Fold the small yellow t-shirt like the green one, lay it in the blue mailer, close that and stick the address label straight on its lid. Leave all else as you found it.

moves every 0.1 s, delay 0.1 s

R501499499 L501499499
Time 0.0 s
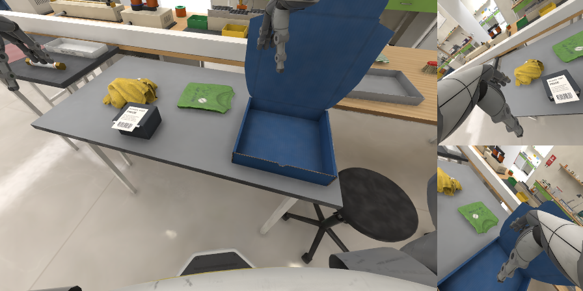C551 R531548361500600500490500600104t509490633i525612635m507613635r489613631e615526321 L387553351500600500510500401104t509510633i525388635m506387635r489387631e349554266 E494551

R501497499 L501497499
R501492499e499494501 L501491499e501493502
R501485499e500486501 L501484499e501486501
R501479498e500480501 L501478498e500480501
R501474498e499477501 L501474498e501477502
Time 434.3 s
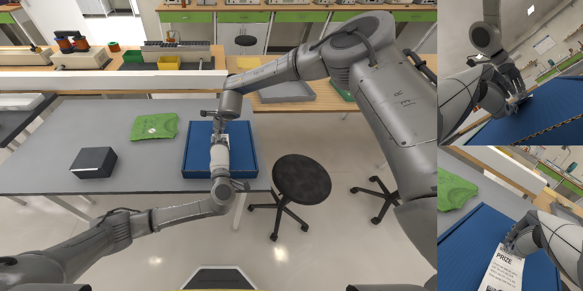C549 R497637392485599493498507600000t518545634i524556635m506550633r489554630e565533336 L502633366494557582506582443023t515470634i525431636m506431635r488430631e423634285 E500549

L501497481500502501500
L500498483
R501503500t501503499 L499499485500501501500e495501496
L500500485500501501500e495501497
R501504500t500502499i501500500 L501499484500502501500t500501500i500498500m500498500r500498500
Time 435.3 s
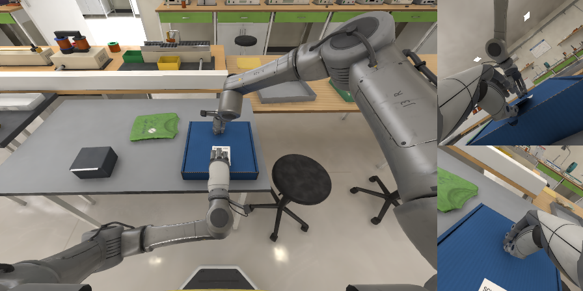C549 R497637392485599493498507600000t518545633i525556635m506551633r489554630e565533336 L502633348497557582502582443029t515473634i525428636m506427635r488427631e419637276 E500549

L500509493
L500511498e498499501
L500514501500501500500
L501514504t498512503
L501513506t497517504
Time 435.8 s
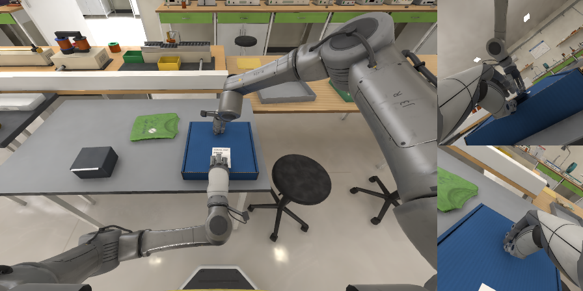C549 R498637393485599493498507600000t518546633i525557635m506552633r489554631e565533337 L502637345499556583501583444015t517459631i525428636m506427635r488427631e418638275 E500549

Rm500501501 L502512506t496523505
R501504500 Lt495527505
Ri499498499 Lt494531505
Rm501501501 Lt494533505
Lt494535505
Rt500502500 L502509505t494537505
L502508505t493539505
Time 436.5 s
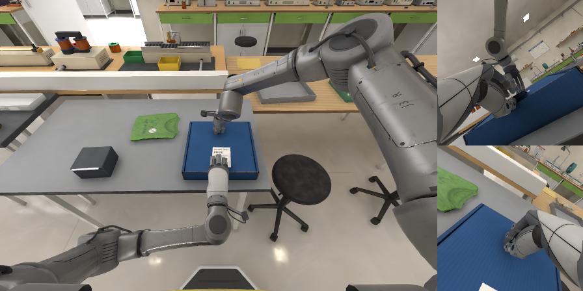C549 R498638393486599493498507600000t518546633i525557635m506552633r489554631e565534337 L502638346499557582501582443013t518457630i525428636m506427635r488427631e417638275 E500549

L502506504t493540504
L502504504t493541504
L502502503t493541503
R501504499 L501501502t493540502
Rt500502499 L501500501
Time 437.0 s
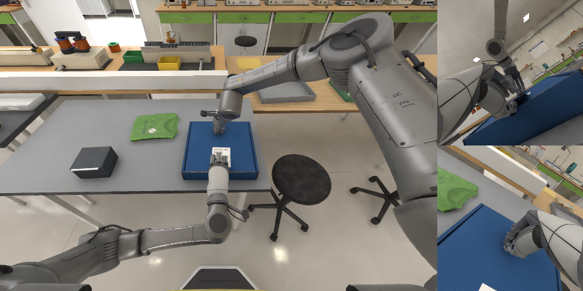C549 R497637393485599493498507600000t518545634i524557635m506551633r489554630e565533337 L502636346499557582501582443021t516465632i525428636m506427635r488427631e418638275 E500549

Rm500503502 L501499500
R501503499 L500499499t494533501
L500499498t495531501
Rm500503502 L500499498
L500500499
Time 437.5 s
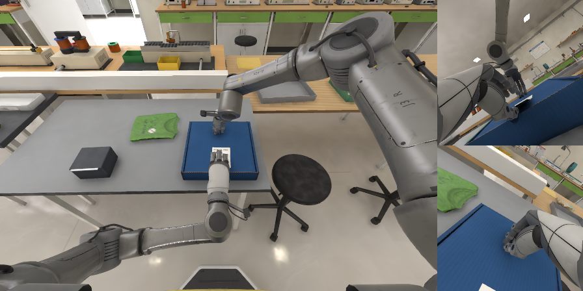C549 R497637393485599493498507600000t518545634i524557635m506551633r489554630e565533336 L502633346499556583501583444033t514477635i525428636m506427635r488427631e418638275 E500549

Lt496523499
L499503499t497521499
Lt497519499
Lt497517500
Lt498513500i500503500m500501500r500501500
Lt500499500i500506500m500505500r500504500
L500504499500500501500t501494500i500507500
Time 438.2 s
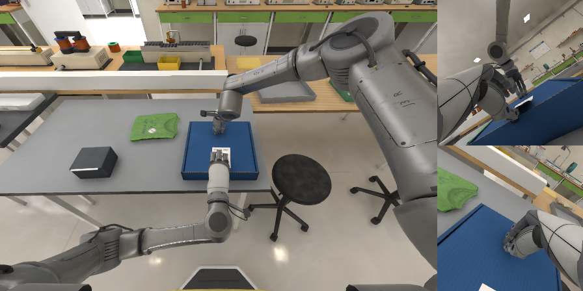C549 R497637392485599493498507600000t518545634i524557635m506551633r489554630e565533336 L502632346499556583501583444035t514479635i525428636m506428635r488427631e418638275 E500549

L500504499501500501500t501493500i500507500m500505500r500505500
L500502500502500500500t501493500i500507500m500505500r500505500
Rm500503502 L500501500t501493500i500507500m500505500
L500501499501500500500t501493500i500507500m500505500r500505500
L500501499501500500500t501493500i499507500m500505500r500505500
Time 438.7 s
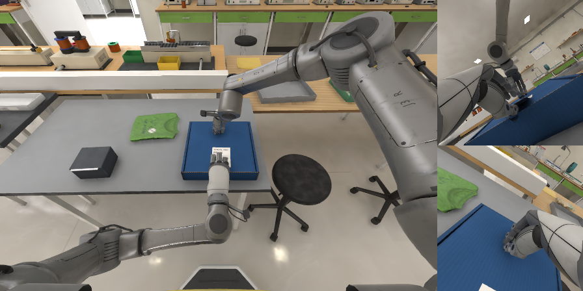C549 R497637392485599493498507600000t518545634i524557635m506551633r489554630e565533336 L502634345498555584501584445017t515470635i525439636m506436636r488434631e418638275 E500549

R501503499 Lt501493500m500505500r500505500
Lt501493500m500505500r500505500
Lt501494500m500505500r500505500
Lt501493500r500505500
Lt501496499i500502500m500501500
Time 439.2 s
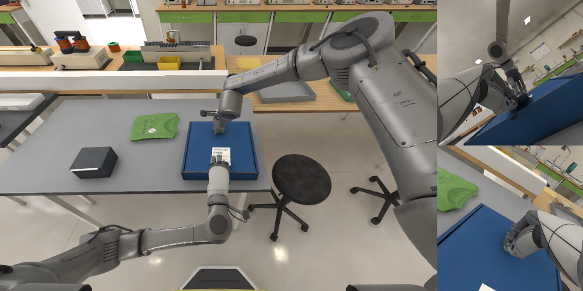C549 R497637392485599493498507600000t518545634i524557635m506551633r489554630e565533336 L502634345498554584501584446000t517461635i524446636m506443636r488442631e418638275 E500549

Lt501493497i500505498m500501499r500505500
Lt501490496i499508497m500502498
Lt501490496
Lt501490497
Lt501490497
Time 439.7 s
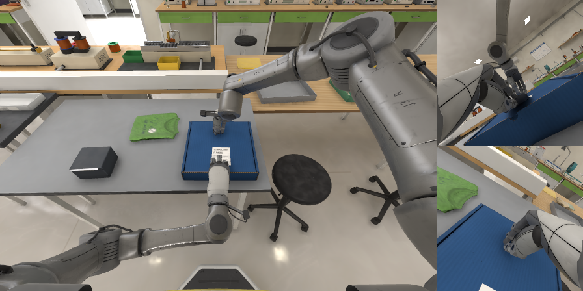C549 R497637392485599493498507600000t518545634i524557635m506551633r489554630e565533336 L502634345498554584501584446000t517459635i526446636m506445635r488448631e418638275 E500549

Lt501490497
Lt501491497
Lt501491497
Lt501491497
Lt501491497
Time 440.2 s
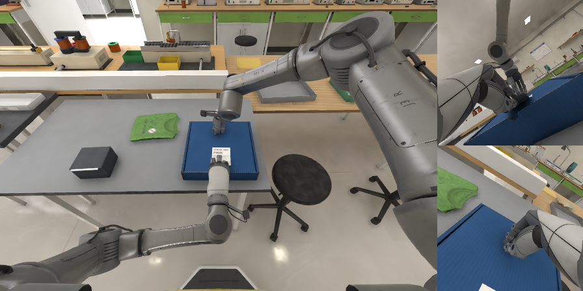C549 R497637392485599493498507600000t518545634i524557635m506551633r489554630e565533336 L502634345498554584501584446000t517459634i525446635m506445635r488448631e418638275 E500549

hold
L500499500
L500498502
L500498503e500497506
L500498503t501491498i498508497r501502499
L500499503
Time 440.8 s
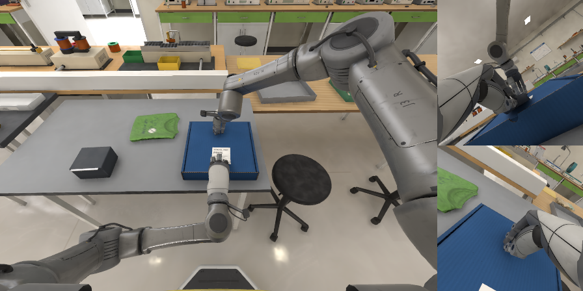C549 R497637392485599493498507600000t518545634i524557635m506551633r489554630e565533336 L502634346498554584501584446000t517458634i525447635m506445635r488448632e418637276 E500549

L500499502
L500499501
hold
hold
R501501500499500500500 L501497500501500500500
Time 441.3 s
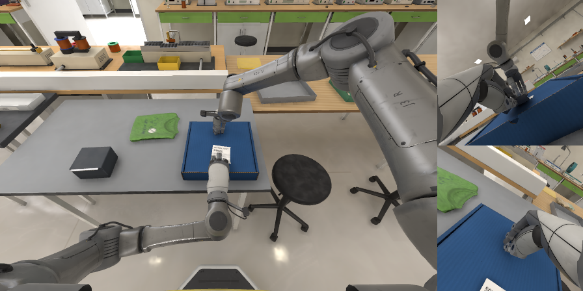C549 R497637392485599493498507600000t518545634i524557635m506551633r489554630e565533336 L502633347498554584501584446000t517458635i526448635m506444635r489449631e418637277 E500549

R501498500 L501495501502499500500
R501494501498500500500 L500492502503499500500
R501491502496500501500 L500490502504500500500
R500490502496500501500 L500488502504500500500
R500490502496500500500 L500487503504499500500
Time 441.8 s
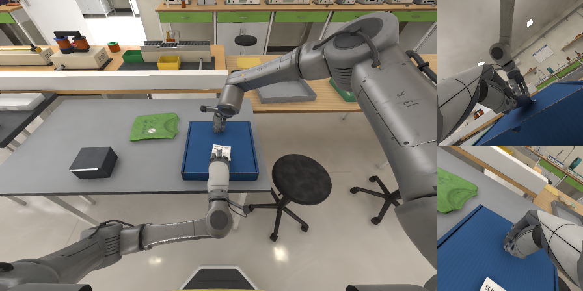C549 R498635393485598488498512599000t518546633i524557635m506554635r488555631e566533335 L502630348498550586501587450000t517459635i526448635m506443635r489450631e418636277 E500549

R500490502496500500500 L500487505504499500500
R501492503496500500500m501500500 L501487506504499501500
R501493503496500501500 L501487507504499501500e502495512
R501493503495500501500 L500487507504499500500e501494512
R501494503496500500500 L500490508504500500500
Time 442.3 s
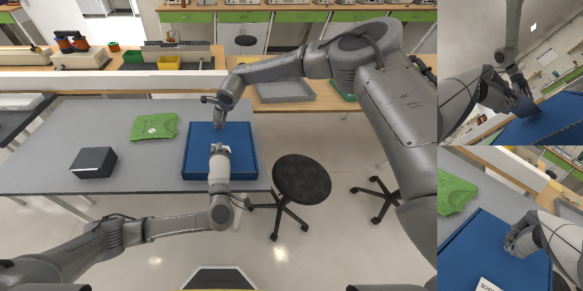C549 R498631395485597480498520598000t518546633i524557635m507554635r488555631e569534335 L502622352496544590501590456000t517459635i526448635m506443635r489450631e419635281 E500549

R500495502496500500500 L500492509503500500500
R500496502497500500500 L500495510502499499500
R501496502497500500500 L500497510
R500496501 L500497511
R501496501498500500500 L500497513500499499500
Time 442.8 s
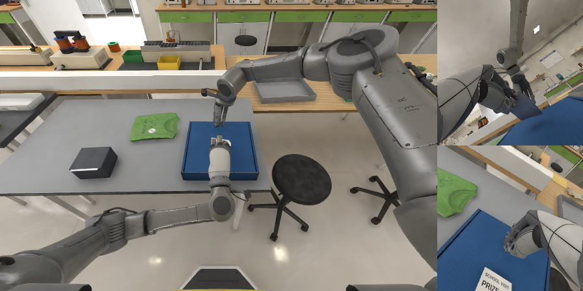C549 R498629396485595474498527596000t518546633i524557635m507554635r488555631e569537336 L502619358495540591502591460000t517459635i526448635m506443635r489450631e420633285 E500549

R500497501498500500500 L500498514
R500498501498500500500 L500499514500499499500
R500498500498500500500 L500499513e503495510
R500499499498500500500 L500499512
L500502510
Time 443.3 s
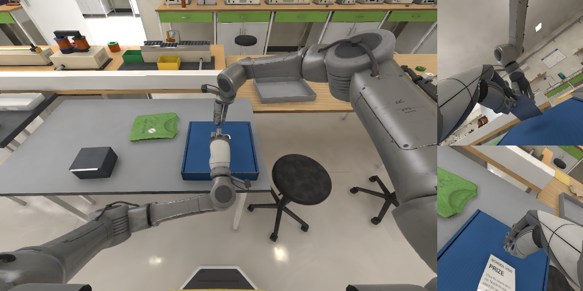C549 R498627397485594470498530595000t518546633i524557635m507554635r488555631e569539336 L502619366494540591504591460000t517459635i526448635m506443635r489450631e422631289 E500549

L500504508
L500504506
L500504504
hold
Rt500503500
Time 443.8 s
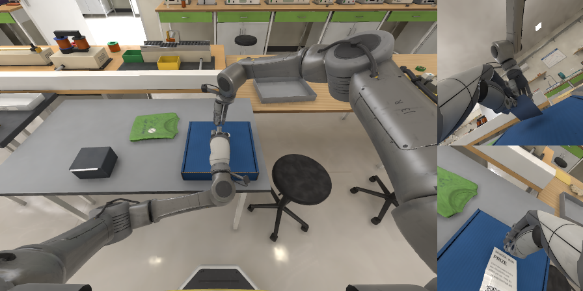C549 R498627397485594469498531595000t518546633i524557635m507554635r488555631e568539336 L502621370494541591505591460000t517459635i526448635m506443635r489450631e422630290 E500549

hold
hold
L500499499500499499500
R501499498 L499500499500499498500
L499501498500499497500
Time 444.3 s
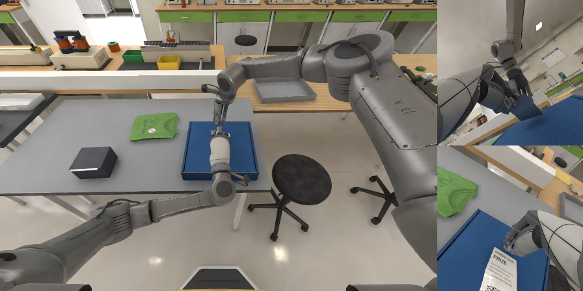C549 R498627397485594469498531595000t518546634i525558635m507554635r488555631e568539336 L502621370494541591506591460000t517459635i526448635m506443635r489450631e423630290 E500549

R501500497 L499501497501498496500
R501501496 L498501497501497495500
R501501496 L498501497500498495500
R501500496 L500502497500498495500t503491497r500499500
R500501495501500500500 L500503497499498495500
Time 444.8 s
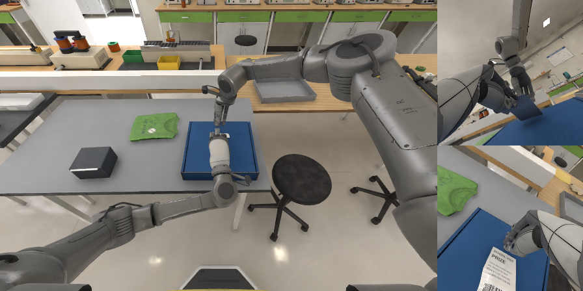C549 R498628396485594469498531595000t518546634i525558635m507554635r488555631e569539336 L501622369494541591515591460000t517459635i526448635m506443635r489450631e424632288 E500549

R501501495502500500500 L500503497498499497500
R501501494502500500500 L499504496498500499500
R500502493502500500500 L499505496497501500500
R500502494503501499500 L500506496497501500500t503491497
R501502494503501499500 L500506497497500500500t503491497
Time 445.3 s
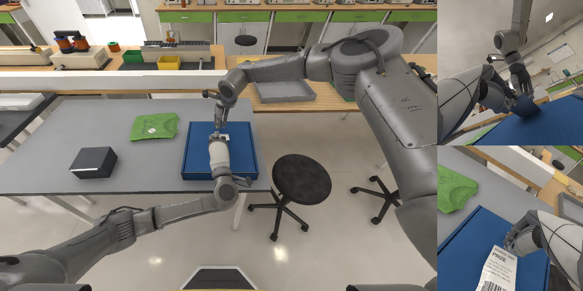C549 R499630393485595473499528596000t518546634i525558635m507554635r488555631e570537335 L501625368495545589518588457000t517459635i526448635m507443635r489449631e425634286 E500549

R501502493503500499500 L500506496497500500500t503491497
R501503493503500500500 L500505496497501499500t503491497e498500500
R500503493503500500500 L500506496497501499500t503491497e498499500
R500503493503500499500 L499506497497500500500t503491497
R500503493503500499500 L499505497496500500500t503491497
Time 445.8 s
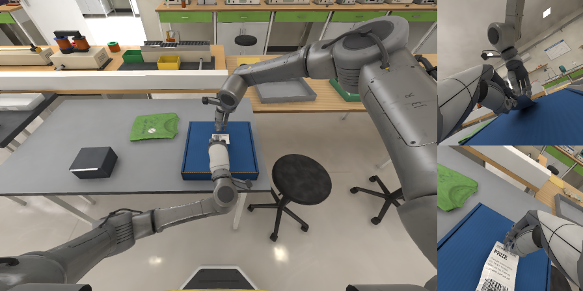C549 R499632391486597478499522598000t518546634i525558635m507554635r488555631e570534335 L501629366497550587519585451000t517459634i526448635m506443635r489449631e425634284 E500549

R501504493503500500500 L500504497496501499500t503491497
R500504493503500500500e494496500 L500504497497501499500t503491498
R500504494503500499500 L500504497497500500500t503491498
R500503495503500499500 L500504498497500500500t503491498
R500503495503501500500 L500503498t504491497m500503499
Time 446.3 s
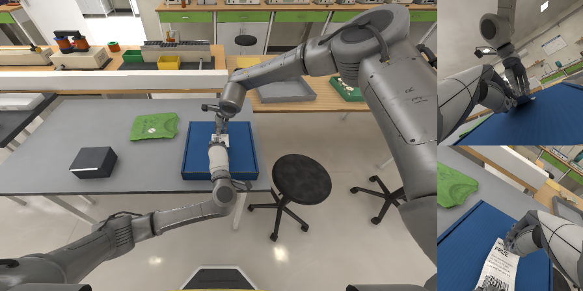C549 R499634388487598484500516599000t518546634i525558635m507554635r488555631e568530335 L501632365497556583519582446000t517459635i526448635m507443635r489448631e425635282 E500549

R500502496 L500502498499500500500t504491497
L499501499499500500500t504491497
Lt504490497
L500500499t504490497
Lt504490497
